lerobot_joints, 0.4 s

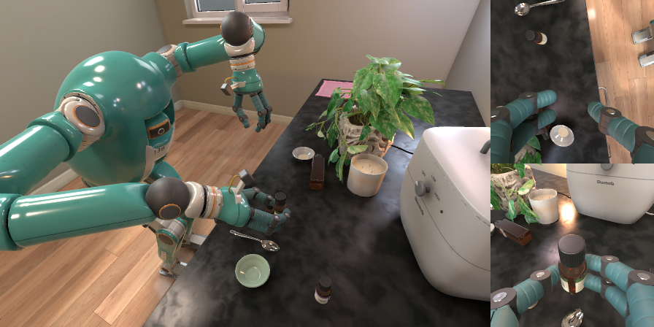R joints 62 98 -38 112 -87 21 -90, 611 -283 145, 70 50 -51, 58 -81 0, 20, tips 0 -19 145, 12 18 146, -12 18 145. L joints 127 36 -61 89 -87 99 -123, 501 -58 221, 13 -11 -98, -89 42 -17, 34, tips 0 26 145, 12 -25 147, -12 -25 146. Torso joints 346. Camera 675 -627 552, -27 74 -62, 96 28 -8
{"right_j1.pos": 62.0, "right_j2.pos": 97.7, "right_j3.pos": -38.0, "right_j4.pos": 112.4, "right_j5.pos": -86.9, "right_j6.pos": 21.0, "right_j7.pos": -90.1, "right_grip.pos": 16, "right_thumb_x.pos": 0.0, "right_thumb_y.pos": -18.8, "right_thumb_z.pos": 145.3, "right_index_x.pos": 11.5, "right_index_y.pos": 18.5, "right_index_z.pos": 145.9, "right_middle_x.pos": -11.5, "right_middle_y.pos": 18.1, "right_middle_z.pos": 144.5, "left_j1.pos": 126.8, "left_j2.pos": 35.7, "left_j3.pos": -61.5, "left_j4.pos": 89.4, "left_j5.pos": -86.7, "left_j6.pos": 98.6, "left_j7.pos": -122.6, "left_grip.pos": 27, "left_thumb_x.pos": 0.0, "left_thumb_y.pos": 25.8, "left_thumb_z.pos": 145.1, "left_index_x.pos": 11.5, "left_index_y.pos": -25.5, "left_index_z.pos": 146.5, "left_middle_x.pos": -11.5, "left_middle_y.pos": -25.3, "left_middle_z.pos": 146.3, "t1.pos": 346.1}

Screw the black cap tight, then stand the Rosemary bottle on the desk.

{"right_j1.pos": 61.1, "right_j2.pos": 98.1, "right_j3.pos": -43.2, "right_j4.pos": 104.9, "right_j5.pos": -90.2, "right_j6.pos": 15.9, "right_j7.pos": -87.1, "right_grip.pos": 4, "right_thumb_x.pos": 0.0, "right_thumb_y.pos": 14.1, "right_thumb_z.pos": 126.3, "right_index_x.pos": 11.5, "right_index_y.pos": -5.8, "right_index_z.pos": 135.8, "right_middle_x.pos": -11.5, "right_middle_y.pos": -5.0, "right_middle_z.pos": 135.5, "left_j1.pos": 124.1, "left_j2.pos": 42.8, "left_j3.pos": -59.0, "left_j4.pos": 103.5, "left_j5.pos": -88.1, "left_j6.pos": 95.5, "left_j7.pos": -108.5, "left_grip.pos": 27, "left_thumb_x.pos": 0.0, "left_thumb_y.pos": 25.6, "left_thumb_z.pos": 145.2, "left_index_x.pos": 11.5, "left_index_y.pos": -25.5, "left_index_z.pos": 146.5, "left_middle_x.pos": -11.5, "left_middle_y.pos": -25.0, "left_middle_z.pos": 146.2, "t1.pos": 346.2}
